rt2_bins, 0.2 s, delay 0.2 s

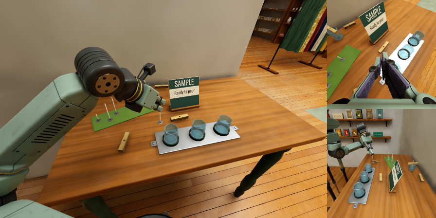R 607 -60 1009, 49 -50 -72, -72 -70 0, 1. Base. Camera 240 -14 1287, 77 -13 -63, -17 -99 0

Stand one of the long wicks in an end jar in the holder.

0 120 120 128 127 128 125 255 128 128 128
